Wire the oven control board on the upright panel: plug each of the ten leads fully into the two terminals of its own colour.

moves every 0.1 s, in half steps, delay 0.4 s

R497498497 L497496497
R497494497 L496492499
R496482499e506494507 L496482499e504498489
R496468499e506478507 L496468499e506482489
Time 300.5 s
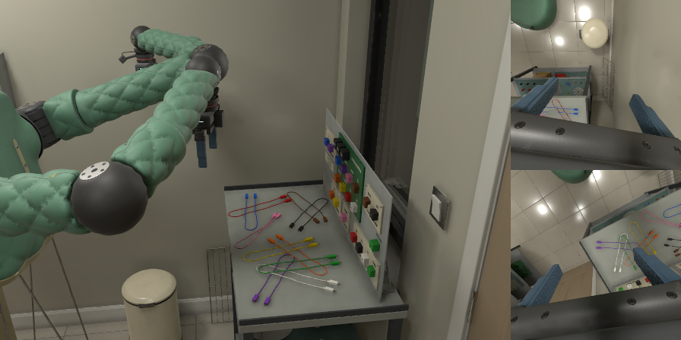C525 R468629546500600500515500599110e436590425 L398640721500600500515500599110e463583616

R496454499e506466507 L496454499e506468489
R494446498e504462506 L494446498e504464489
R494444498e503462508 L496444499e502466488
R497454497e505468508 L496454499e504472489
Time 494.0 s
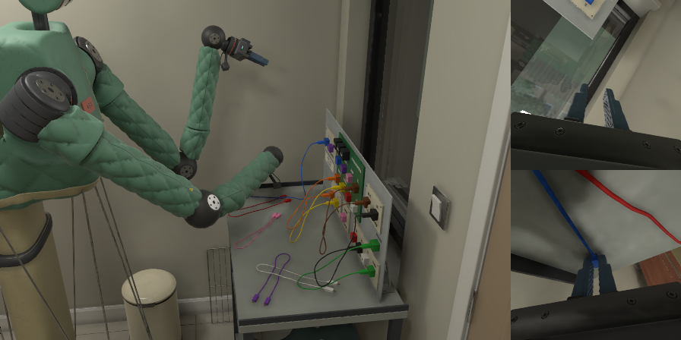C525 R488740696449584518466500406009e456683575 L513610717588547510472534590025e427701688

R486496501
R473492506
R457478510
R449458512
R455422506
R470392497500502500500
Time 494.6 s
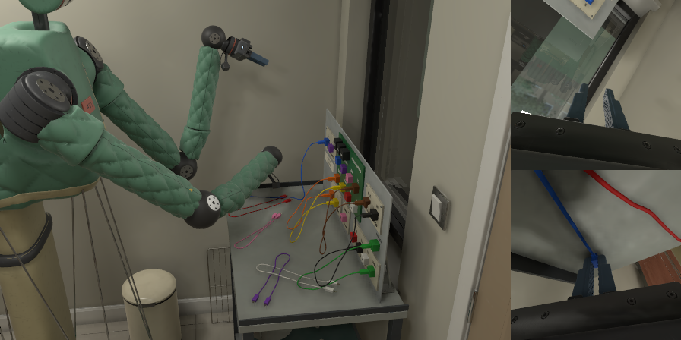C525 R486739697449584518466500406009e455683575 L513610717588547510472534590025e427701688

R488384481492518505500
R495394467481536510500
R504422456474550518500
R510448451472560522500
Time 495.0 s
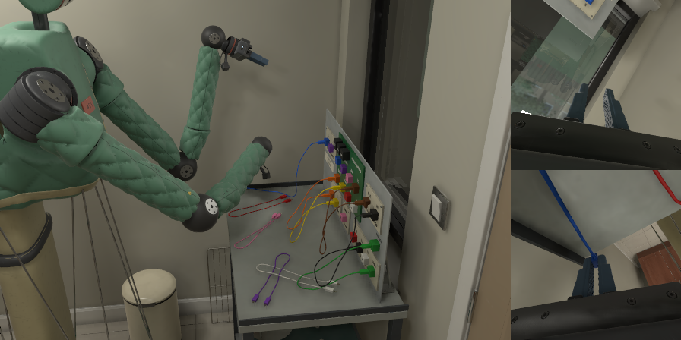C525 R477727699449584518466500406009e454685573 L512610717588547510472534590025e427701688

R514464449472564526500e508506457
R512468451475562528500e517498447
R510468449479564532500e497514446
R504468450483564535500
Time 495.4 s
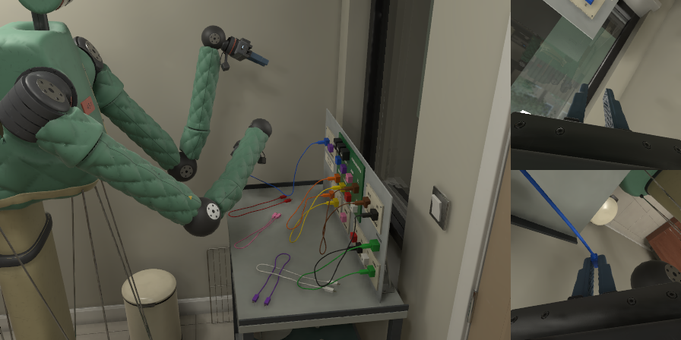C525 R477708692448583522441483421009e456685567 L513610717588547510472534590025e427701688

R502468452487562537500
R508464453491564537500
R520466456495562538500
R530464456499564538500
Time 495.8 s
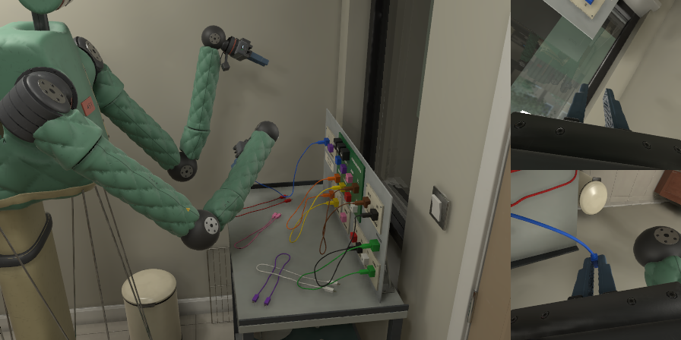C525 R480702681444575534419457461009e455689555 L513610717588547510472534590025e427701688

R542464459505564537500
R554464458509564537500
R568466460515562535500
R580464461519564532500
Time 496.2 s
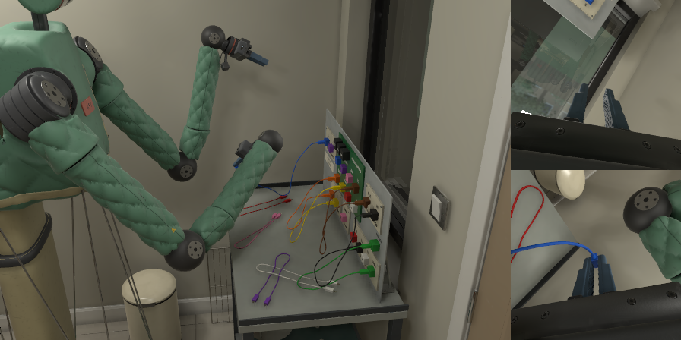C525 R483695672446562556426433502009e445699544 L512610717588547510472534590025e427701688

R594462460521566530500
R602462461524564528500e448526522
R612462460528564525500
R614462460532564521500
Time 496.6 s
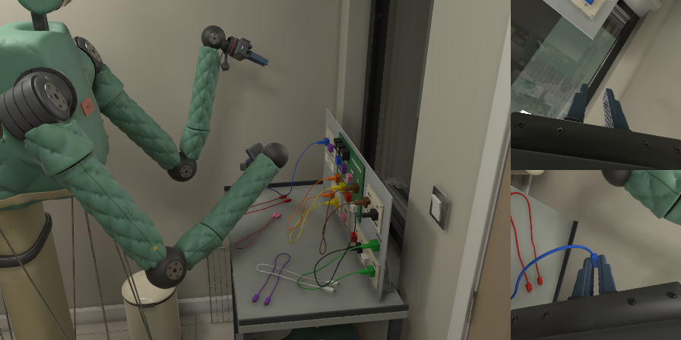C525 R496687663465544583454415525009e433707536 L513610717588547510472534590025e427701688

R614462456535566517500
R610468455533564513500
R612484463530554507500
R617500474522542504500e508490571
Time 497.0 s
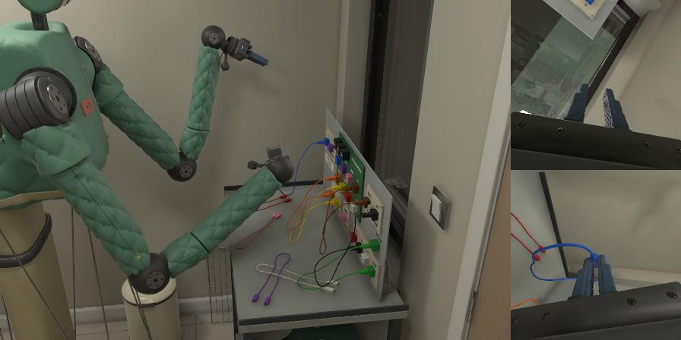C525 R519680655501523597485404523009e420714538 L513610717588547510472534590025e426701688

R603512489512524501500e540478552
R586516501e558472531
R558512505
R534500503
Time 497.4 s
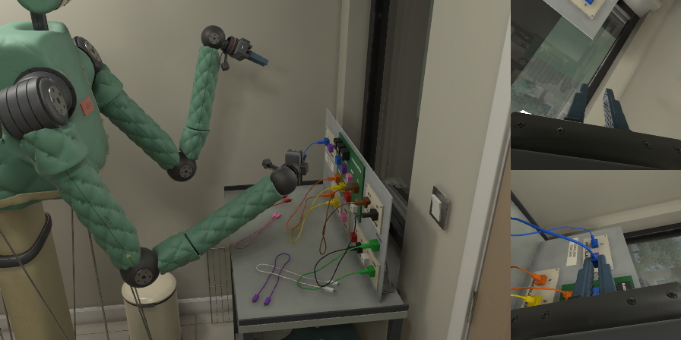C525 R544675646540502592500400503009e411717550 L512610717588547510472534590025e426701688

R512494501
hold
hold
hold
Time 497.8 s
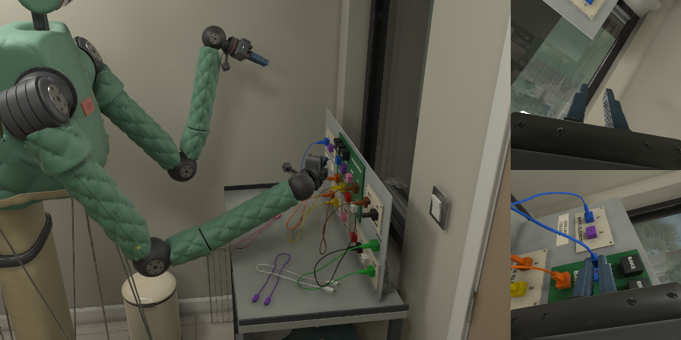C525 R560679646546500589500400499009e419713557 L513611717588547510472534590025e426701688

hold
hold
R498498498
R498498498
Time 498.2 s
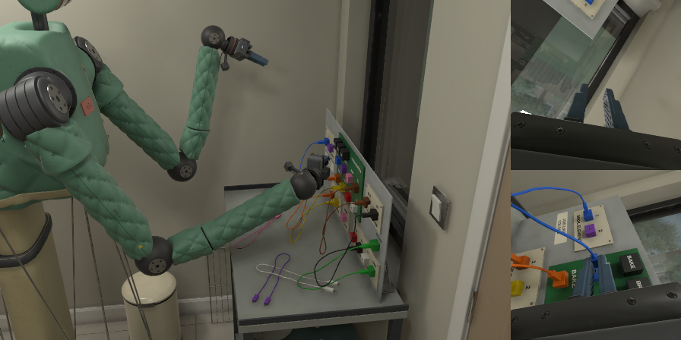C525 R561678646547500589500400500009e420712557 L512610717588547510472534590025e426701688

hold
hold
R500502496
R502508496
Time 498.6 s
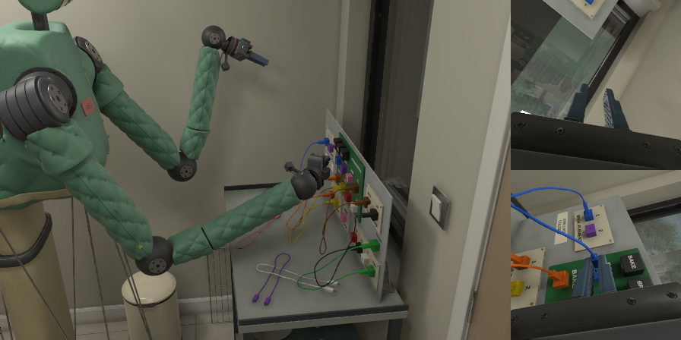C525 R562679646546500589500400500009e421712557 L513610717588547510472534590025e426701688

R502506496
R502500498
R506496499
R508496499
R508496501
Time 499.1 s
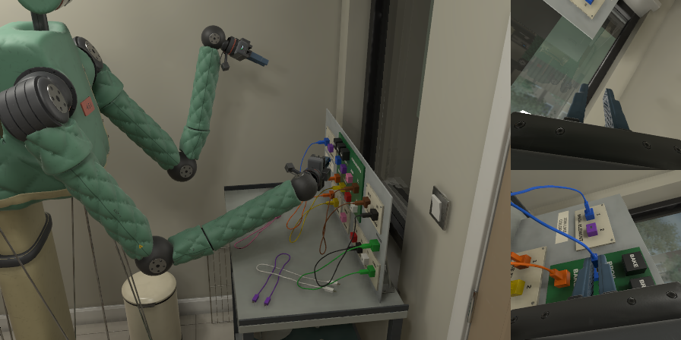C525 R562680646546500589500400500009e421712557 L513610717588547510472534590025e426701688

R508496503
R510496501500502500500
R512496499
R518496502500504500500
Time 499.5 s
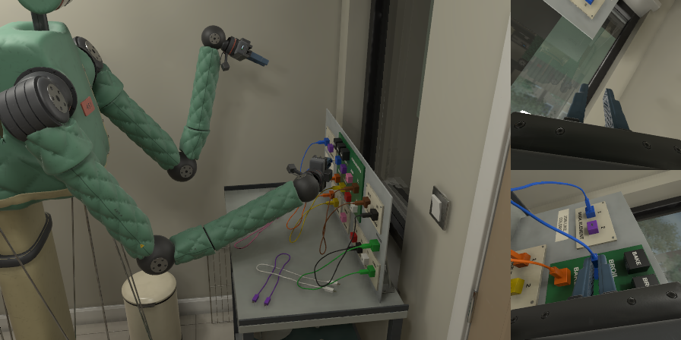C525 R564680646546500589500400500009e422711557 L513610717588547510472534590025e426701688

R522496502
R524496502500504500500
R528496502
R522496502
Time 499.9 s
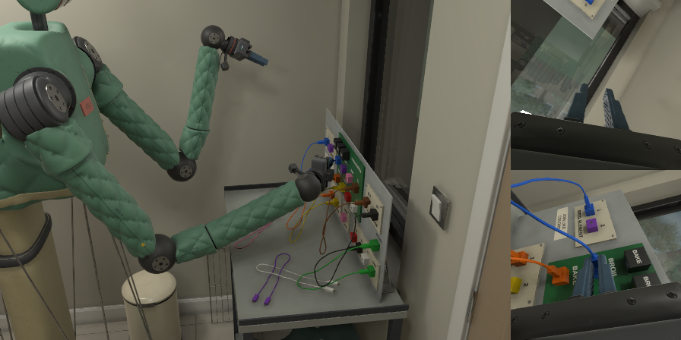C525 R565680646546500589500400500009e423711558 L512610717588547510472534590025e426701688

hold
R514496501500504500500
R506496501500502500500
R500496500
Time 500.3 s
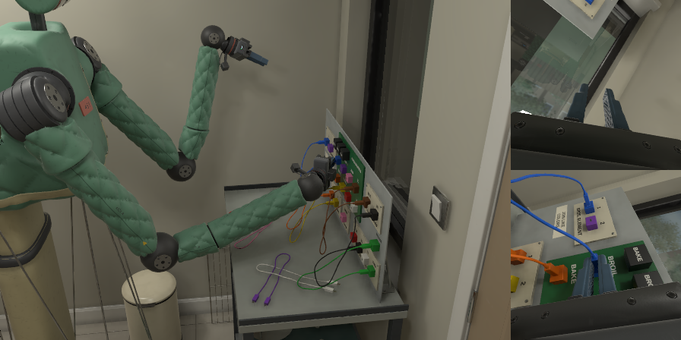C525 R567680647546500589500400500009e425710558 L512610717588547510472534590025e426701688

R496496500500500500500
hold
hold
hold
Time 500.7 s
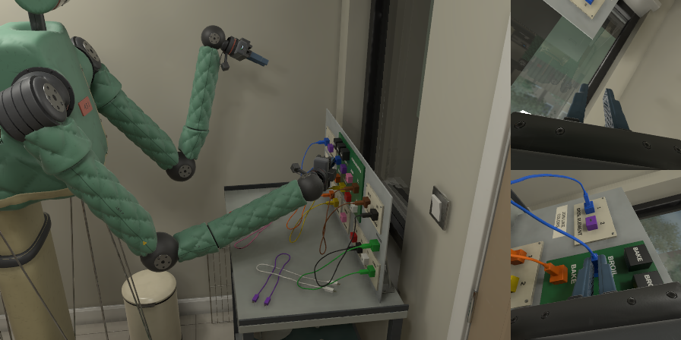C525 R567680647546500589500400500009e425709558 L512610717588547510472534590025e426701688

hold
R496496500500500500514
hold
hold
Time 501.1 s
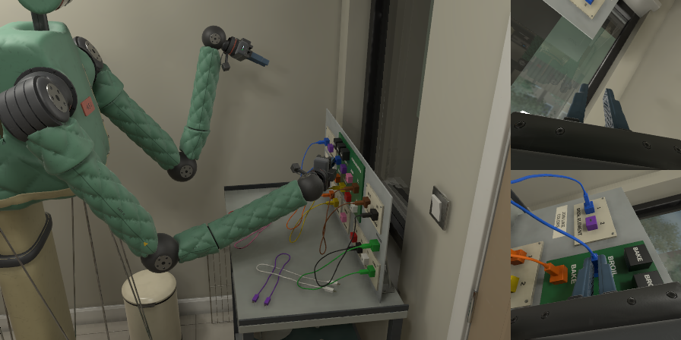C525 R567680647546500589500400500009e425710557 L513610717588547510472534590025e427701688

hold
hold
R498498496
R496498496
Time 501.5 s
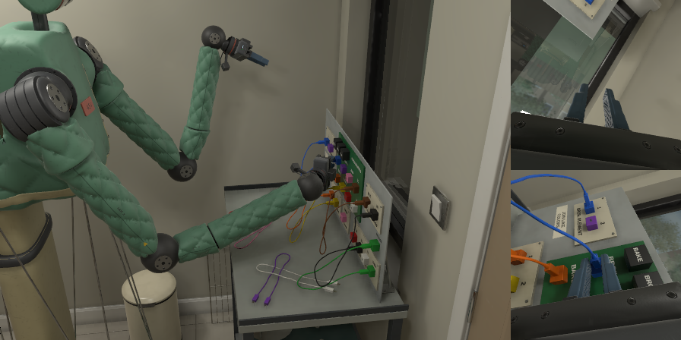C525 R567680647546501589500400500017e425710558 L513610717588547510472534590025e426701688

R489496491
R475496486
R452498476498500500500
R428504472492498497500
R409520490474492496500
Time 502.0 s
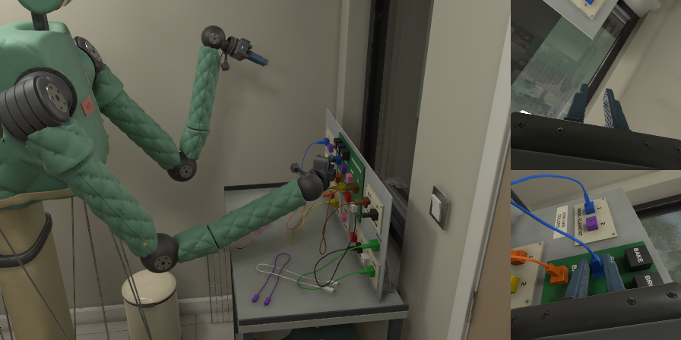C525 R567680647546500589500400500023e424710557 L513610717588547510472534590025e426701688

R398538517454486494500e480512452
R408550544441484491500e507500464
R418558563433482488500e528490478
R426558570431480484500
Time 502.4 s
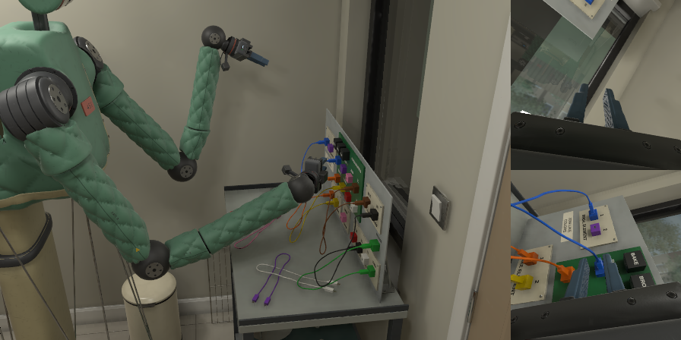C525 R557681643546503589500400503023e417714553 L513610717588547510472534590025e426701688

R430556566431482482500
R440552563431482480500
R454550564433482480500
R472548564436482476500
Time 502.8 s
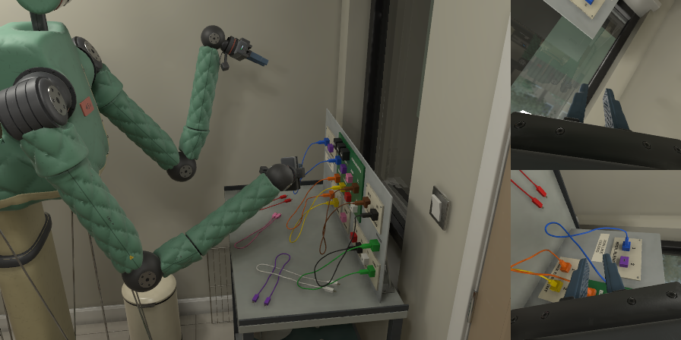C525 R537691651538537585491410543023e415716544 L512610717588547510472534590025e426701688

R484550567436482474500
R492560564438482475500
R499570558444484475500
R517572540462490481500
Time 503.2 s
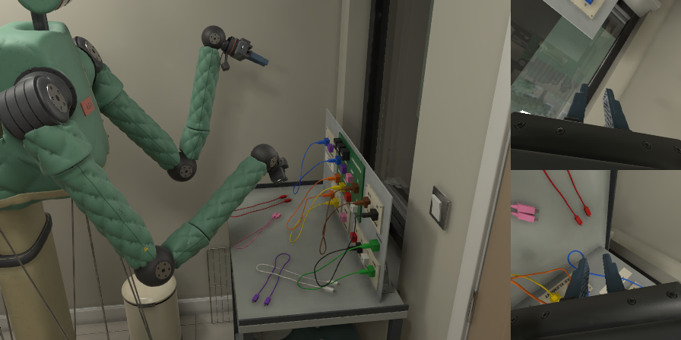C525 R525704666536569562472444578023e424711546 L513610717588547510472534590025e426701688

R530562521483494490500
R526544504
R510528499500500500500
R502512498
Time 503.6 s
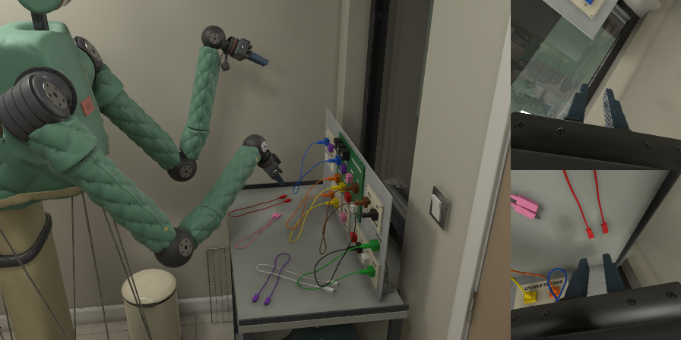C525 R524718680545584532454491589023e437703557 L513610717588547510472534590025e426701688

hold
hold
hold
R500502498
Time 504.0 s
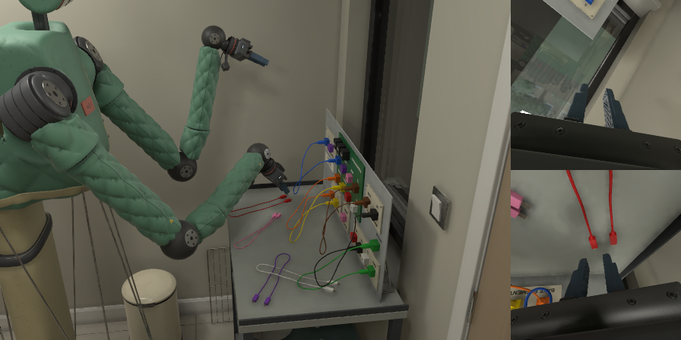C525 R529729683548584526452500588023e439701560 L513610717588547510472534590025e427701688

R502508498
R506518501
R510524503
R508528503
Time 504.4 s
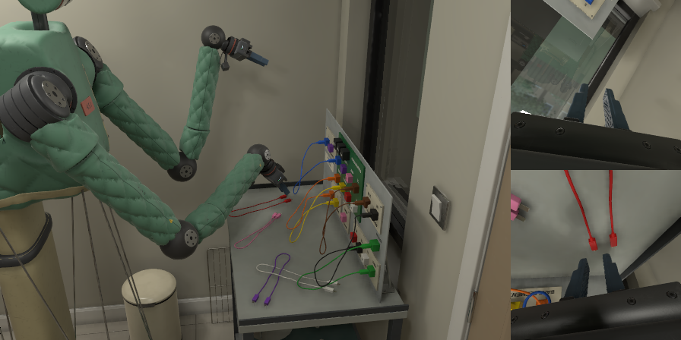C525 R529730683548584526452500588023e439701561 L512610717588547510472534590025e426701688

R506528503e507492513
R502524500500502500500e507494511
R500512496
hold
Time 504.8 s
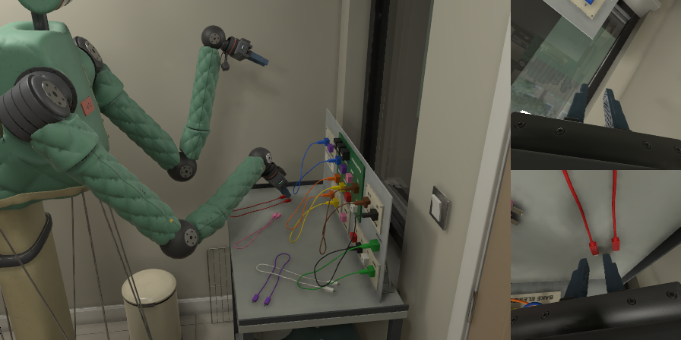C525 R531734684548584526452500588023e439701562 L513610717588547510472534590025e426701688

hold
hold
hold
hold
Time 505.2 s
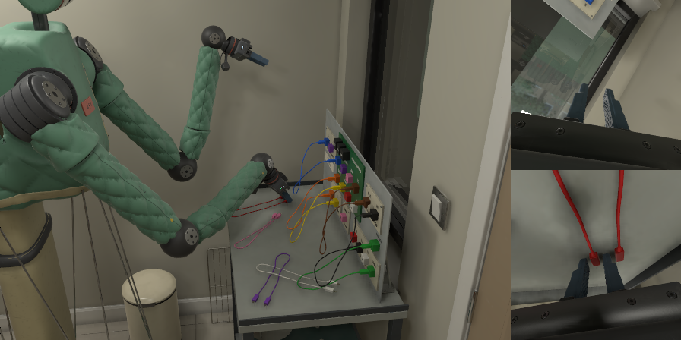C525 R532740684548584526453500588023e439701563 L513610717588547510472534590025e427701688

R498498500500500500477
hold
R498496498
hold
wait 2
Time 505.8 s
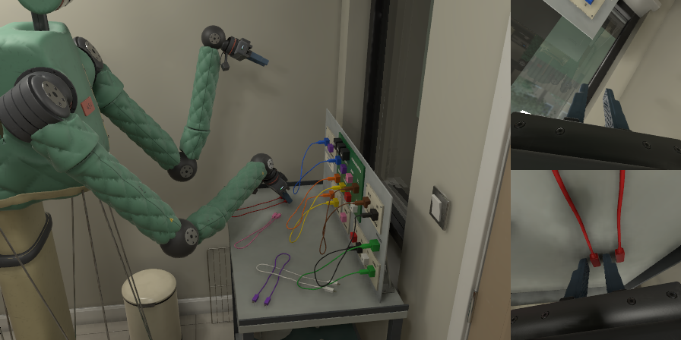C525 R532740684548584526453500588013e439701563 L513610717588547510472534590025e427701688

hold
R494488497
R488476497
R474460496
R461448491
R460432474500502498500
R472426451500504500500
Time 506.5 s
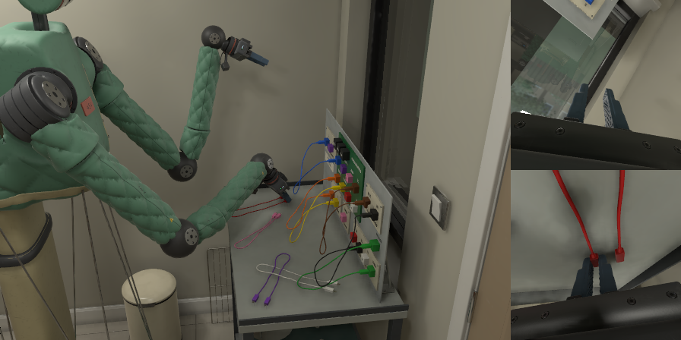C525 R531739684548584525453500588010e439701562 L513610717588547510472534590025e427701688

R491444421500510500500e504504448
R505468394500514500500
R512484381500514500500
R512490381500514500500
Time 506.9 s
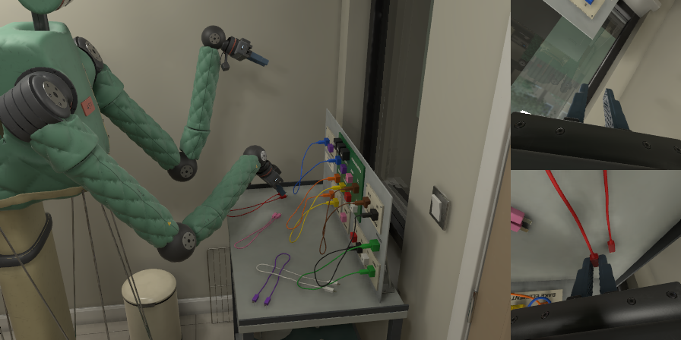C525 R526731683548584526453500588010e437703559 L513610717588547510472534590025e427701688

R512490381500514500500
R512490385500514500500e490504425
R516488383500514500500e494498425
R520488383498514500500e492498431
